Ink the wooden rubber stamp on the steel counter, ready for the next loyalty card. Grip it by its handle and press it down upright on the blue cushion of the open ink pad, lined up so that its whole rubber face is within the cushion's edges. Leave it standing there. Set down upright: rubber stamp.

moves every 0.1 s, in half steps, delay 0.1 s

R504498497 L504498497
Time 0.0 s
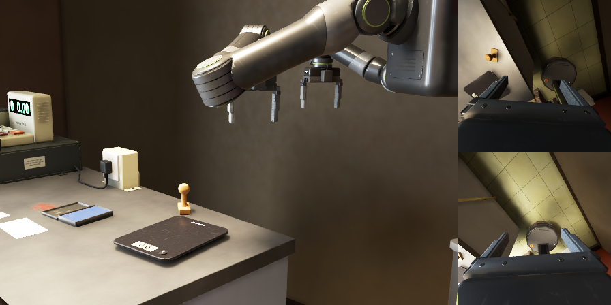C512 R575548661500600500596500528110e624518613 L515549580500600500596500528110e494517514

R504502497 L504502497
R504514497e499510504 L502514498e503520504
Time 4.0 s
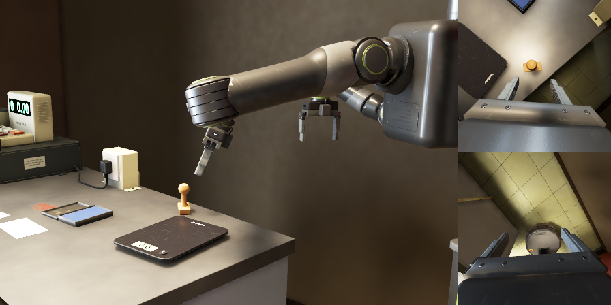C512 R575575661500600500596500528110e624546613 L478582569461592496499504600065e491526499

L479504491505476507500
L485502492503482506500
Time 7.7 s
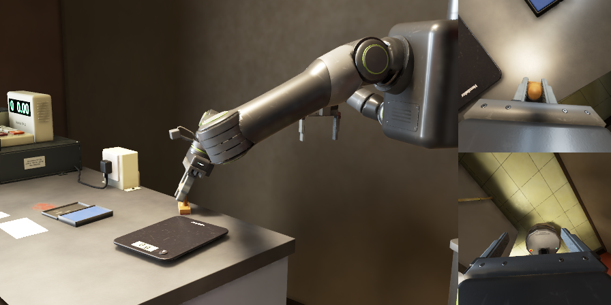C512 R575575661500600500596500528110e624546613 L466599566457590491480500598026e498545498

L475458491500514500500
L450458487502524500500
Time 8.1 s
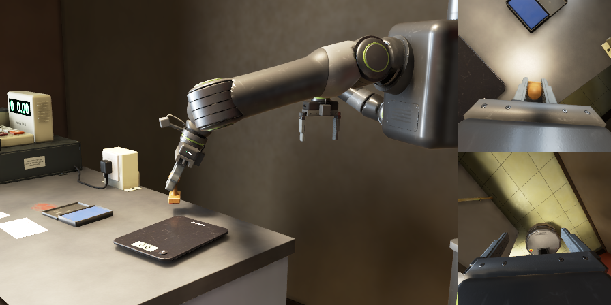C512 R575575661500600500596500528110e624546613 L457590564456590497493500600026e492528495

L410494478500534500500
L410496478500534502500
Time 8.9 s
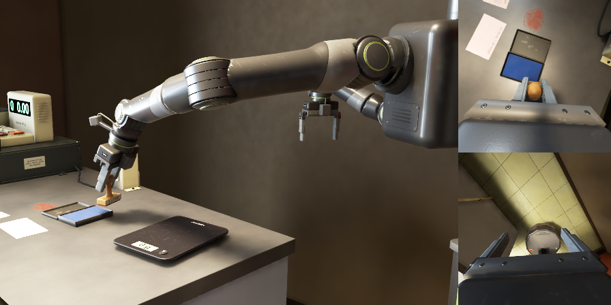C512 R575575661500600500596500528110e624546613 L416590555461590520544500590026e490517496

L445504485500524502500
L464508491500518502500
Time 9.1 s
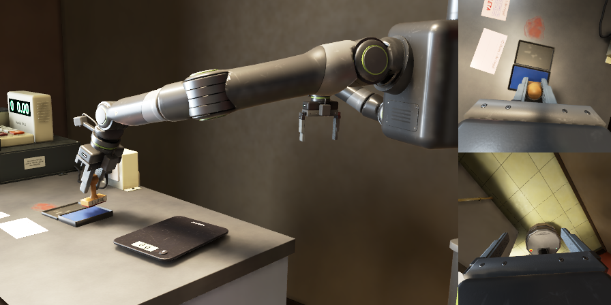C512 R574575661500600500596500528110e624546613 L408590553463590524554500584026e490523500

L485508494500510500500
L499508496500506500500
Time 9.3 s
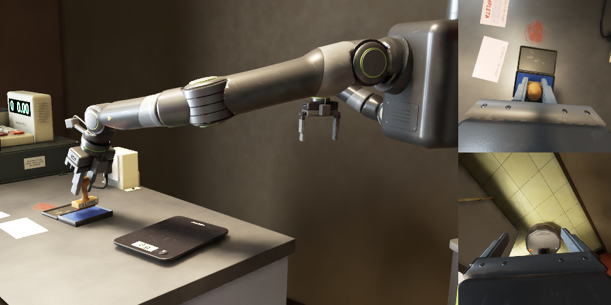C512 R575575661500600500596500528110e624546613 L404591553464590526558499581026e489527505

hold
L506498499
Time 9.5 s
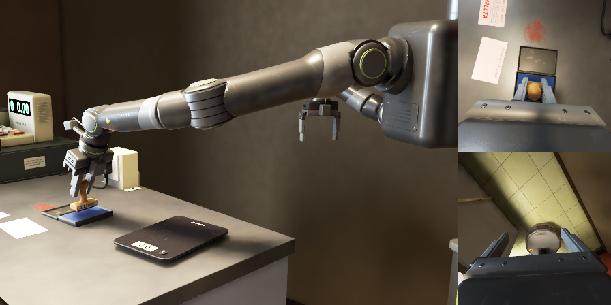C512 R575575661500600500596500528110e624546613 L404592553465590527560500580026e489528507

hold
hold
hold
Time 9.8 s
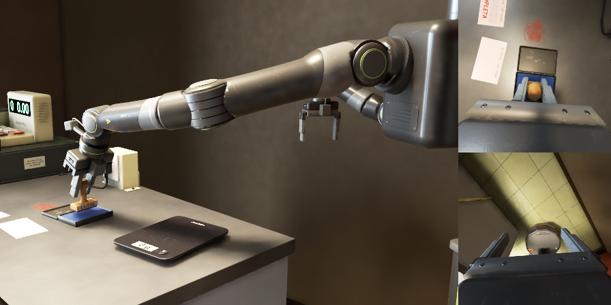C512 R575575661500600500596500528110e624546613 L404592553465590527560500580026e489528507

hold
L506494497
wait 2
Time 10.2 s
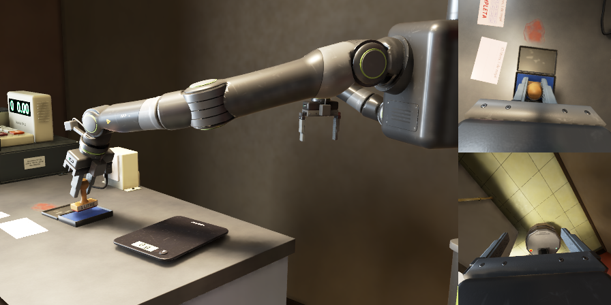C512 R575575661500600500596500528110e624546613 L404592553465590527560500580026e489528507

hold
L508502499
L510510501
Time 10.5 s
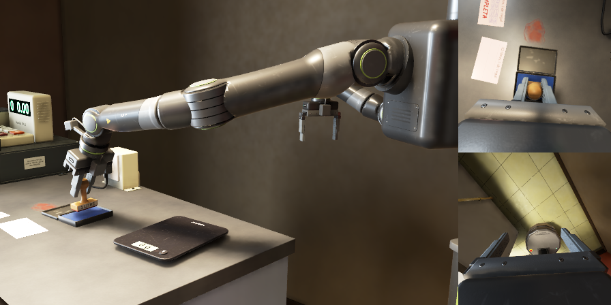C512 R575575661500600500596500528110e624546613 L404592553465590527560500580026e489528506

L510512501
L506510499
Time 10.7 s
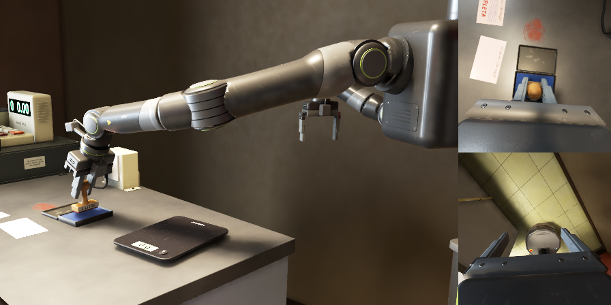C512 R575575661500600500596500528110e624546613 L405594553465590527560500580026e489529506

L504510497
L506512497
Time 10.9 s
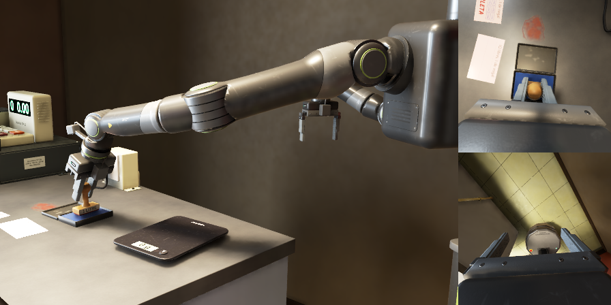C512 R575575661500600500596500528110e624546613 L405595553465590527560500580026e490530507

L506514497
L506518497
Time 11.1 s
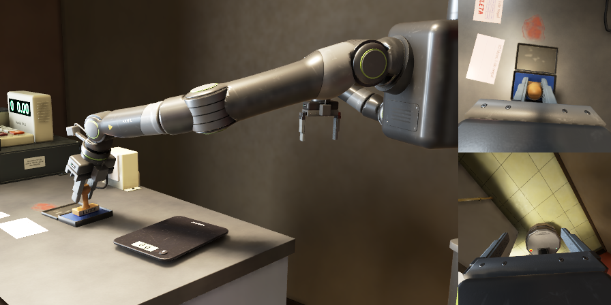C512 R575575661500600500596500528110e624546613 L405596553464590527560500580026e490531507

L506520497
hold
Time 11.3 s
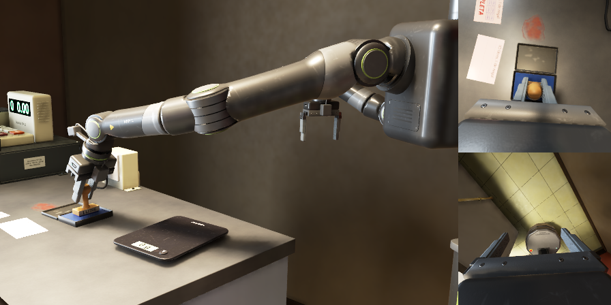C512 R575575661500600500596500528110e624546613 L405596553463589526560501580026e490532508

hold
hold
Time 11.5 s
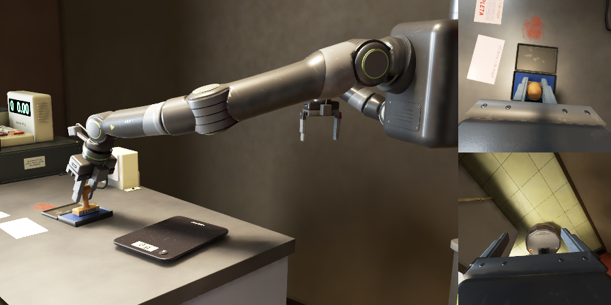C512 R575575661500600500596500528110e624545613 L405596553463589526560502580026e490532508

L505510495501498496540
L505504495501498496540
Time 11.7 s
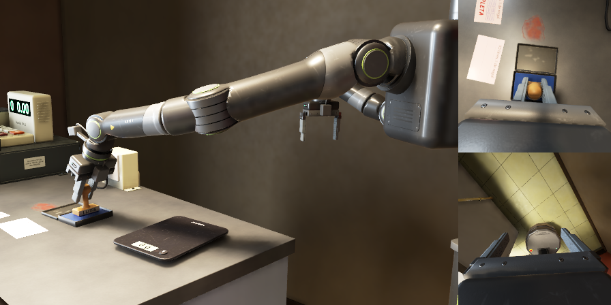C512 R575575661500600500596500528110e624545613 L405596553463589526560502580026e490532508

L505500495502500498540
L505500495502500498540
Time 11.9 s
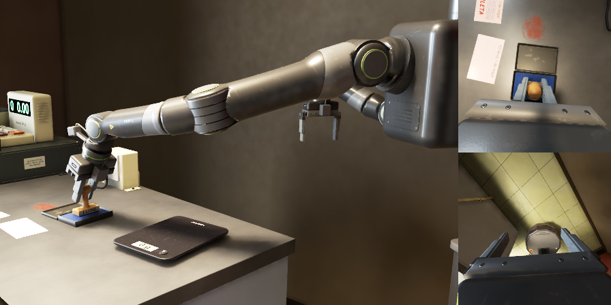C512 R575575661500600500596500528110e624545613 L405596553464590525560501580026e490531508

L506494499502500500540
hold
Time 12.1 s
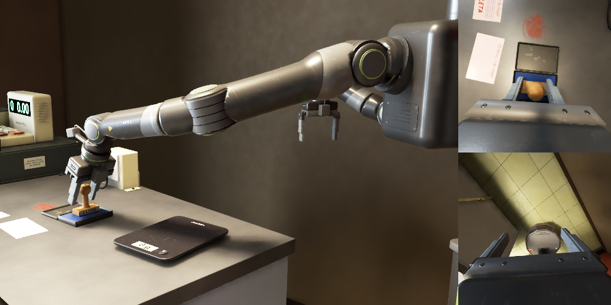C512 R574575661500600500596500528110e624546613 L405597553465590526560501580047e490531507

hold
L505492495
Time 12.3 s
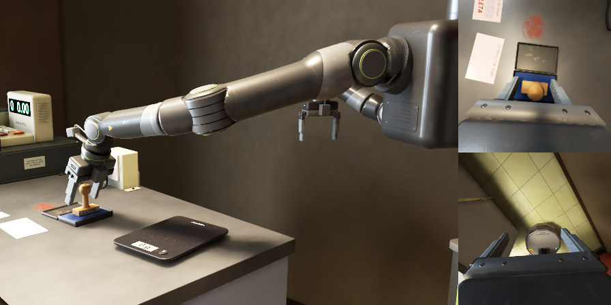C512 R575575661500600500596500528110e624546613 L405596553465590526560500580066e490531507

L509482493
L516464488500500498500
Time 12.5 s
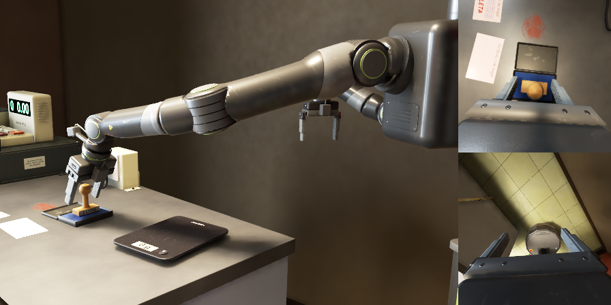C512 R575575661500600500596500528110e624546613 L405596553465590526560500580070e490531507

L527438478497498494500
L539420472492500489500
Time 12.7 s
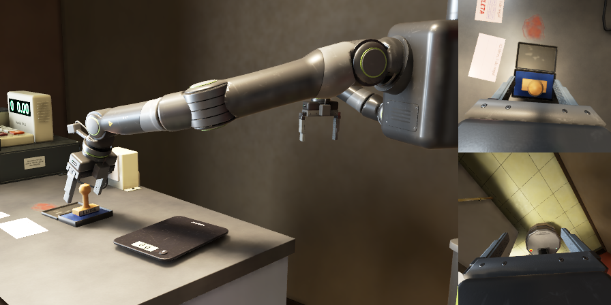C512 R575575661500600500596500528110e624546613 L406593552465590526560500580080e490527504

L539422474490500487500
L531436479492500489500
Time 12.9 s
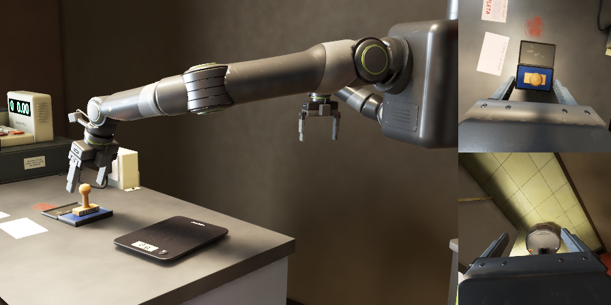C512 R575575661500600500596500528110e624546613 L410585549469592523560500580080e489517499

L520464487495500493500
L509488493
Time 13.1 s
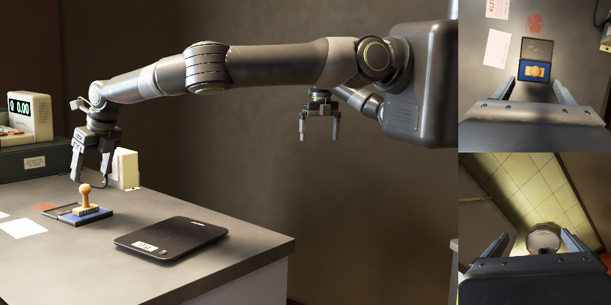C512 R575575661500600500596500528110e624546613 L412579548472594521559500581080e489508498

hold
hold
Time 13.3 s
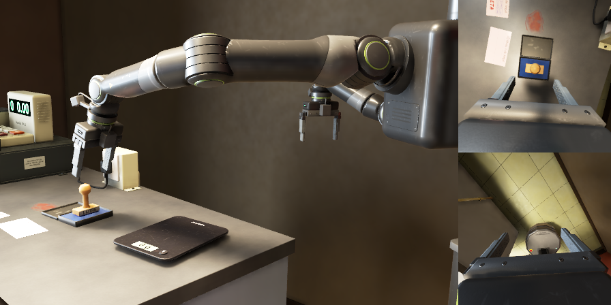C512 R575575661500600500596500528110e624546613 L414576547474595519559500580080e489506498

hold
L508494497
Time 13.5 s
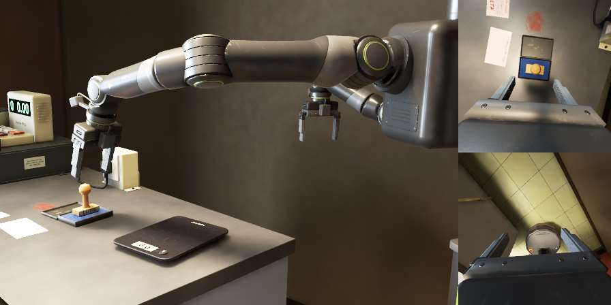C512 R574575661500600500596500528110e624546613 L413577547474595519559500580080e489506498

hold
hold
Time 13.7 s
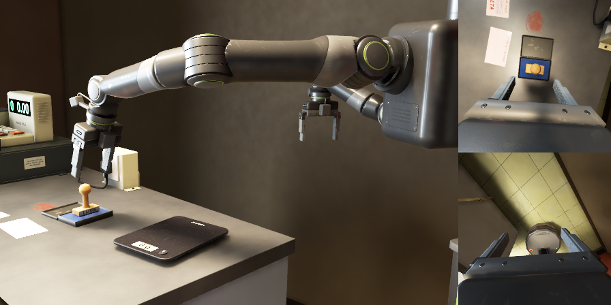C512 R575575661500600500596500528110e624546613 L413577547474595519559500580080e489506498

hold
hold
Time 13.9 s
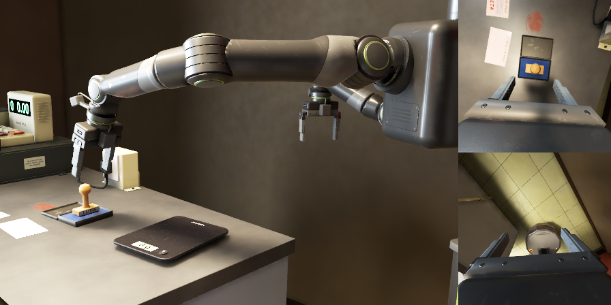C512 R575575661500600500596500528110e624546613 L413576547474595519559500580080e489506498

hold
hold
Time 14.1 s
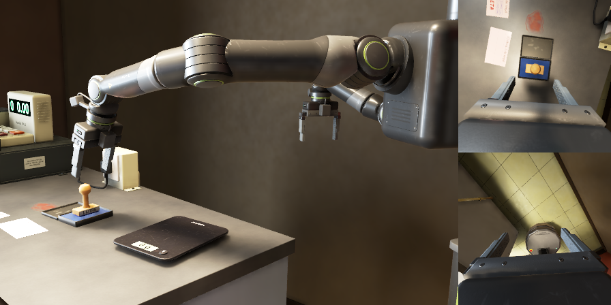C512 R575575661500600500596500528110e624546613 L413577547474595519559500580080e489506498

hold
hold
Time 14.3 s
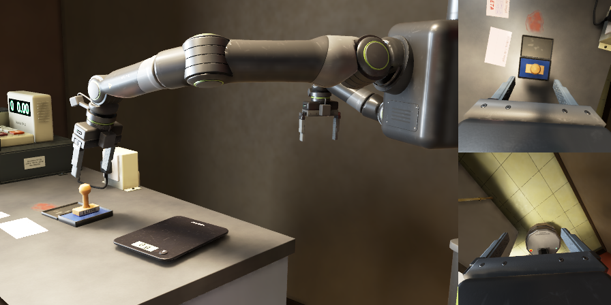C512 R575575661500600500596500528110e624546613 L413577547474595519559500580080e489506498

hold
hold
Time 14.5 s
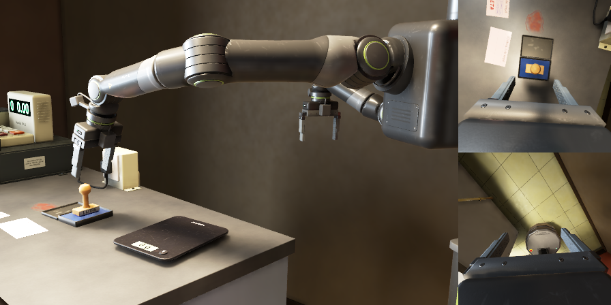C512 R575575661500600500596500528110e624546613 L413577547474595519559500580080e489506498

done
